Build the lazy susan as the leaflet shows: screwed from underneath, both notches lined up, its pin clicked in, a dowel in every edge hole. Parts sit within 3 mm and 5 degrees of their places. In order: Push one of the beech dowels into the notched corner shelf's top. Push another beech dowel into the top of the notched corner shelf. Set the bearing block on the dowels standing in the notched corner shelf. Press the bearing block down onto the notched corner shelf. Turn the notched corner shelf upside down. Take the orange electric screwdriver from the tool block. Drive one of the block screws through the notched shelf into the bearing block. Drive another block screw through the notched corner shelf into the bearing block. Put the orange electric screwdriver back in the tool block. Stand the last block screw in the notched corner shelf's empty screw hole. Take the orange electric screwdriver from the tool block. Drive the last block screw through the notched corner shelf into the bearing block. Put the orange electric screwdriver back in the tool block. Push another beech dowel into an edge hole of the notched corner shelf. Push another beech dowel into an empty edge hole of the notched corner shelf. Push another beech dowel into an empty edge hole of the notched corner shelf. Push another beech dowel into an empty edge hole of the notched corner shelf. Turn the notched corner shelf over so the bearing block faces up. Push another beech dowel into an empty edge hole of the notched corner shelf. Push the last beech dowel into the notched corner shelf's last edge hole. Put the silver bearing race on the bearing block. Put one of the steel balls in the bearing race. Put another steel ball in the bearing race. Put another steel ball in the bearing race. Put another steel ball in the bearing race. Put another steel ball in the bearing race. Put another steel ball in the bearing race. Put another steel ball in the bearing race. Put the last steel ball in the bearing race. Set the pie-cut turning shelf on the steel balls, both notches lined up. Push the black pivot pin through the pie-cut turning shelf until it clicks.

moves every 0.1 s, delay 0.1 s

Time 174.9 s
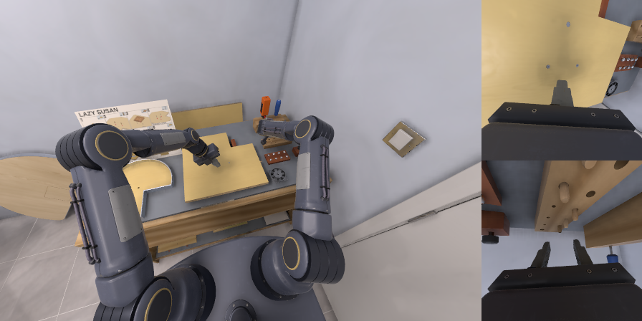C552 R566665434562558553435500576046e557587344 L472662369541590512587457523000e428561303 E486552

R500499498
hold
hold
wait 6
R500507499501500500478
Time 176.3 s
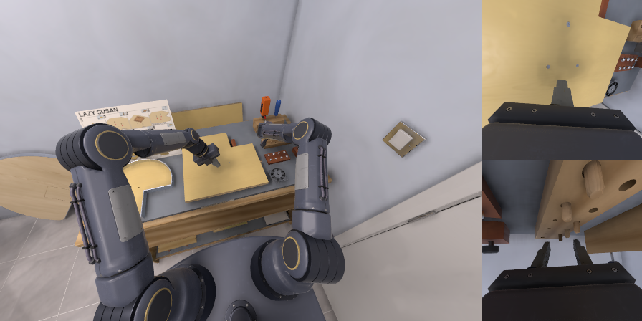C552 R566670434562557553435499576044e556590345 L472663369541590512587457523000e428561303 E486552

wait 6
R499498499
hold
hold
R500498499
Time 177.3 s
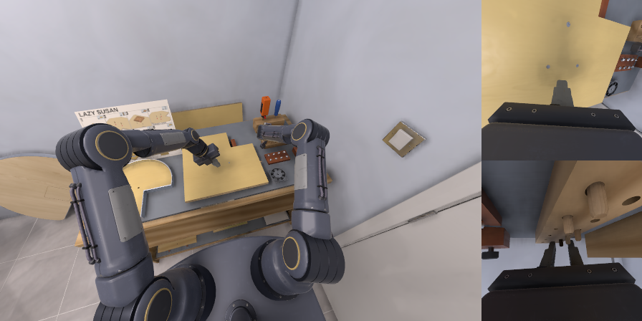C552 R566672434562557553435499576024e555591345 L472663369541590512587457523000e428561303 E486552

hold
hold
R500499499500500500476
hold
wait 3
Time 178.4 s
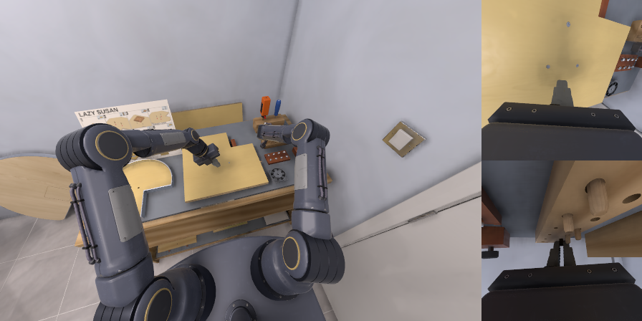C552 R566671433562557553435499576006e556590345 L472663369541590512587457523000e428561303 E486552

R492465485506505507500e509472488
R486461474511508513500e514462481
R479464460516512520500e515457476
R473474449518515524500
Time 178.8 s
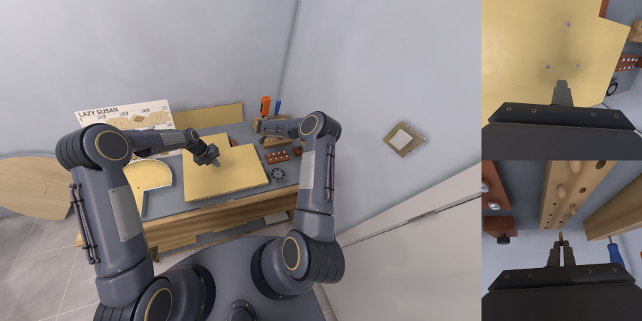C552 R562658428560559554442486580006e559578340 L472663369541590511587457523000e428561303 E486552

R469486442518517527500
R467496440517518527500 L501499501
R466500439517518528500 L508499511
R466501438516519529500e507483483 L517498524
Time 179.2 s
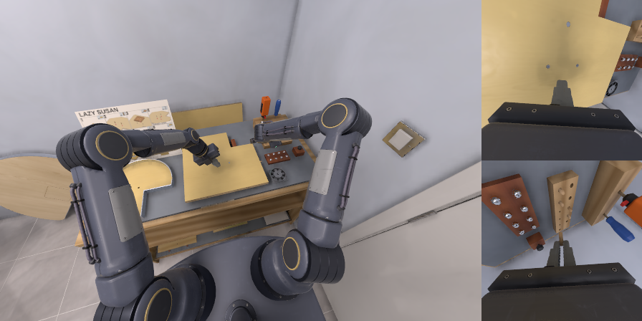C552 R550652405549565558473448581006e564563329 L473662369541590512587457523000e428561303 E486552

R467502438514519529500e506487486 L526497538
R468502439513519529500e502489488 L532498546500499500500
R466501438512520529500 L534502548
R466500438511521529500 L531507544500500500500
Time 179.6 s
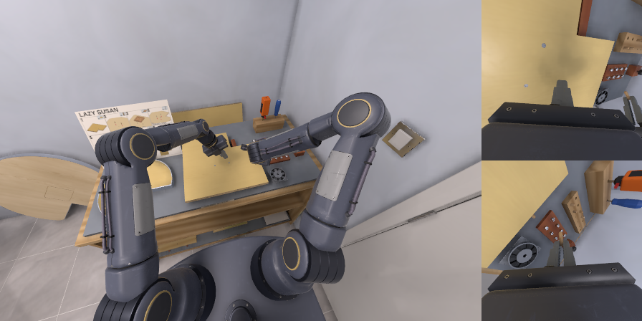C552 R536652379537570562522429567006e566556322 L483662384541591511587458524000e438571312 E486552

R466501438510521530500 L521515531
R467503439509520529500 L511521516
R469512443507519527500 L504518505
R471522449505518525500e469523530 L500514501
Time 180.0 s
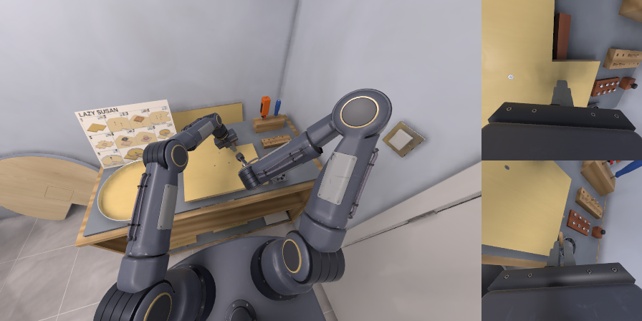C552 R522653353524573563567440544006e561553320 L492668398541591510588458524000e449589320 E486552

R478525462503514519500 L499511500
R487521477502509512500 L499515500
R493513488501504506500 L499516500
R498505496500501502500
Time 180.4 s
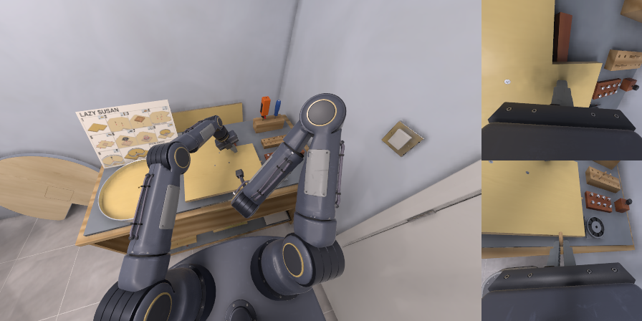C552 R513662337516575564589461524006e548563333 L493670400542590511587457524000e449591322 E486552

hold
hold
hold
hold
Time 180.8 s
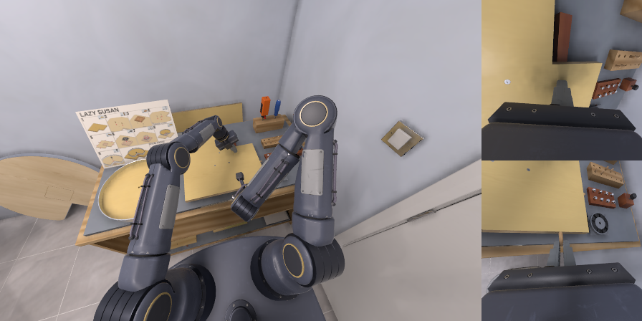C552 R513663336515575564590462523006e547564334 L493670400542590511587457524000e449591322 E486552

R500500502
R500500503
hold
hold
hold
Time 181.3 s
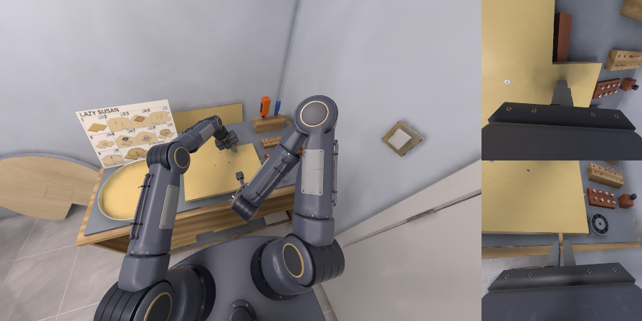C552 R513663337515575564590462523006e547564334 L493670400542590512587457524000e449591322 E486552

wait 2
R500511501
R500521501
R500525502499500501500
R500523502
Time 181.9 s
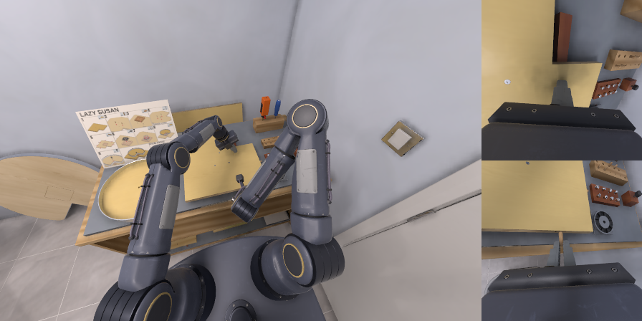C552 R513669337515576564590462523006e545568337 L493670400542590511587457524000e449591322 E486552

R499517505
R498508509
R498502510
R498500510
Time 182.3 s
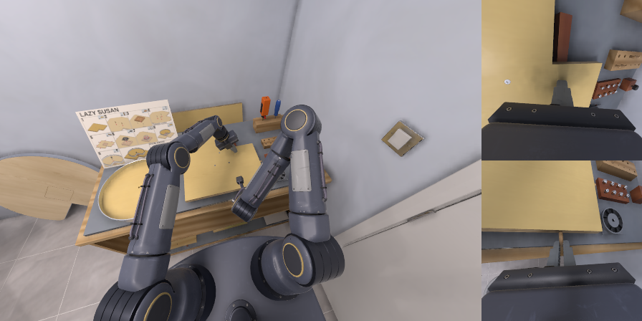C552 R512675339515576563590463524006e543575341 L493670400542590511587457524000e449591322 E486552

hold
hold
R499500503
hold
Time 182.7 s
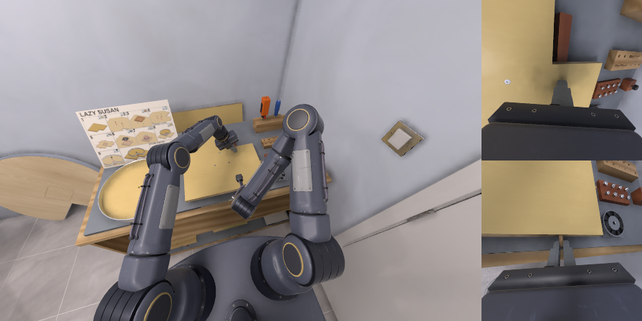C552 R512675341515576563590463524006e544574340 L493670400542590512587457524000e449591322 E486552

hold
hold
R500499501500500500514
hold
hold
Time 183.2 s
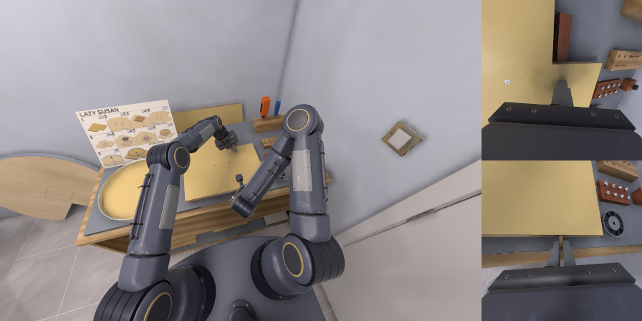C552 R512675341515576563590463524006e544574340 L493670400542590512587457524000e449591322 E486552

hold
R500500499
R502501492497500501500
R504502486493501502500
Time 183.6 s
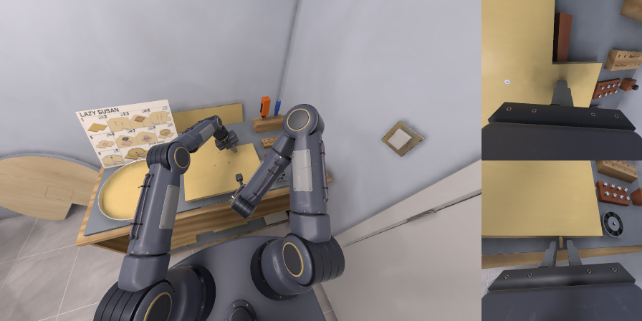C552 R512674341515576563590463524020e544574340 L493670400542590511587457524000e449591322 E486552

R504503489483503505500
R502503494473504508500e557480481
R500502497467505510500e560484477
R498501498466505511500
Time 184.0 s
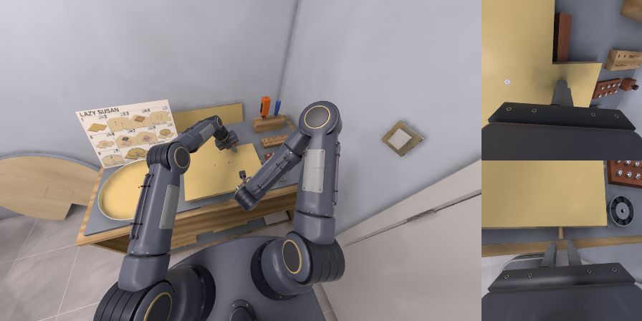C552 R513676337512590543593475528020e557569336 L493670400542590511587457523000e449591322 E486552

R497499500473505509500
R498499500481504506500
R499500499489502503500
R500500500496500501480
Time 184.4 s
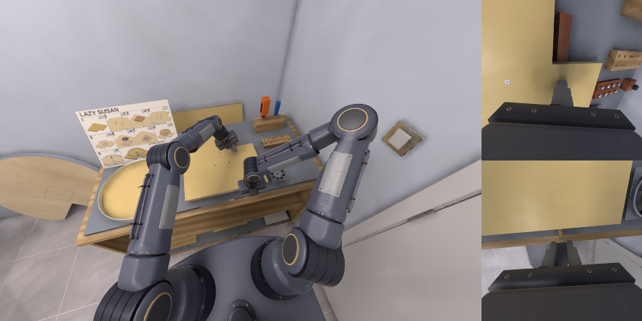C552 R512675336501600503597498526020e573569331 L493670400542590511587457524000e449591322 E486552

hold
hold
hold
hold
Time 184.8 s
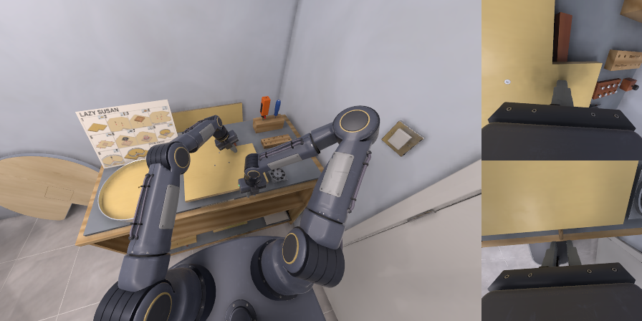C552 R512675336500600500597500526012e574570331 L493670400542590511587457524000e449591322 E486552

hold
R500500501 L499517500
R499500505 L499517499
R498500509 L500518498
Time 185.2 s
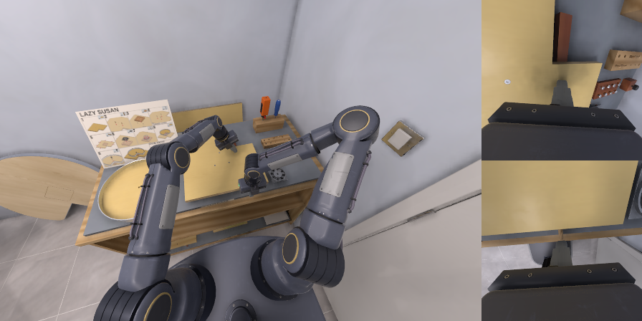C552 R512675336500600500597500526000e574570331 L493670400542590511587457524000e449591322 E486552

R497500510 L500519498
R497500511 L500520497
R497501514 L500520496
R496500516 L501521495
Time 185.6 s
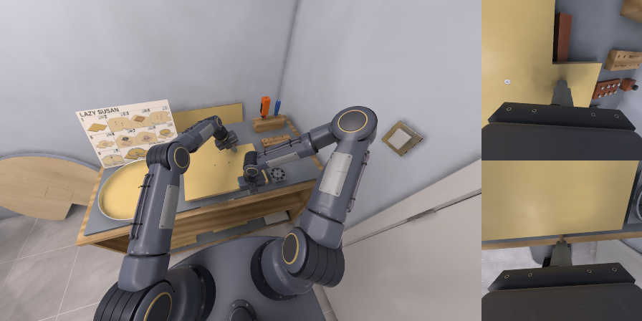C552 R512675338501600499596500526000e573571332 L493670400542590512587456524000e449591322 E486552

R495500518 L501522494
R494499520e501505503 L501523494
R494499519 L501524493
L502524491
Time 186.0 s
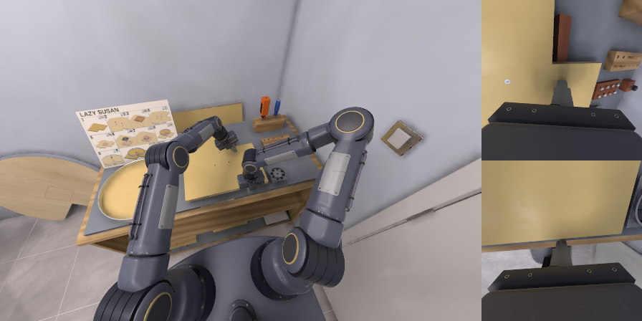C552 R511675341502600497597499526000e573572334 L492670401542590514587456523000e448590323 E486552

R494499515504500502500
hold
hold
hold
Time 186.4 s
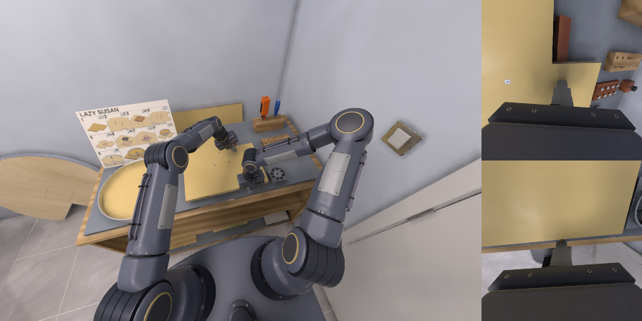C552 R511676341502600497597499526000e573573334 L492670401542590515587456523000e448589322 E486552

hold
hold
R497498507 L501522492
R499496500504499501540 L501518494
R503485502504494499540 L500514495
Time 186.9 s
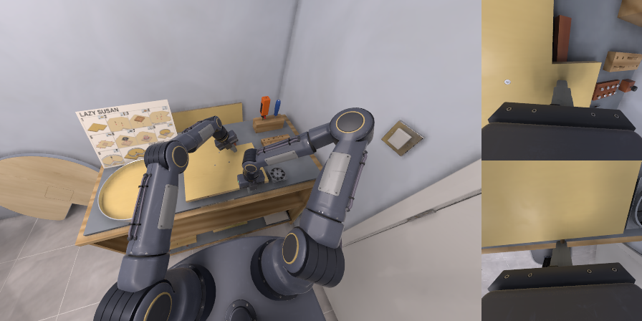C552 R511676340501600498597500526000e573572333 L492670400542590514587456523000e448589322 E486552

R508472508505488497540 L499509497
R514460523506480493540 L499500497
R520456536507472489540e506482484 L499489497
R525469547506467486500e504495495 L500480498
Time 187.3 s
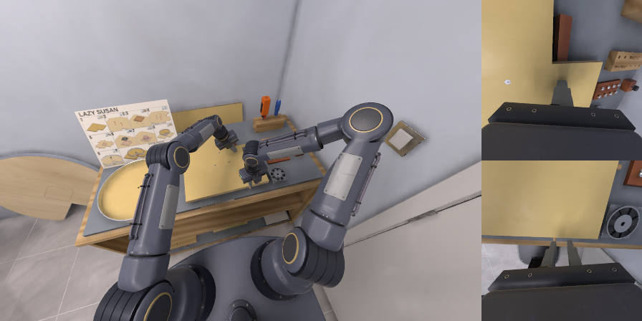C552 R516663346508600506588490547027e575565326 L493669399541591511587457524000e449590321 E486552

R529484555505465483500e499505505 L500477499
R531494560504465480500e494511512 L499487498
R532497563504465478500e492513515
R531499562502466477500e490515516
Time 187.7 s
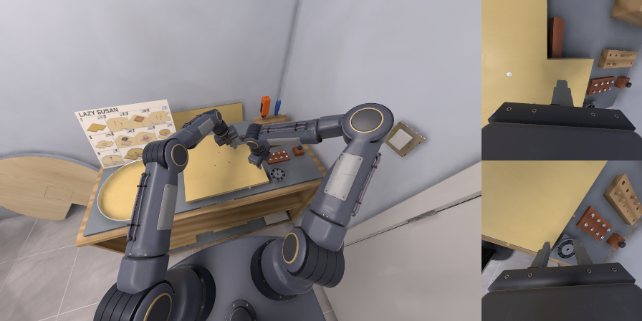C552 R528656371526594521548468582046e575565326 L493662399541591511587458524000e449586319 E486552

R531499562500467475500e488516517
R530498561498468473500e486517518
R531497563497469471500e484518518
R531497564495470470500e483521518
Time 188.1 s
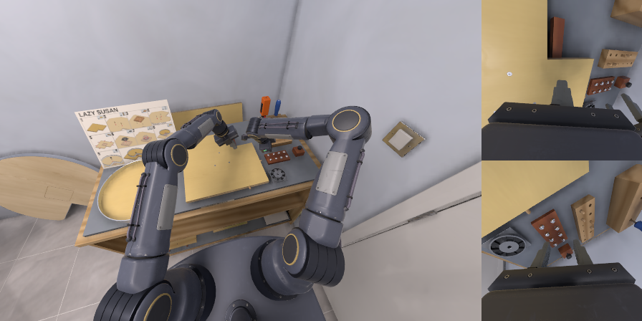C552 R542655398545581537491463592046e571571332 L493662399541591511587458524000e449586319 E486552

R530499561494472471500e483523518
R527509556493476472500e482529520
R523520548492480475500
R516524536494485481500
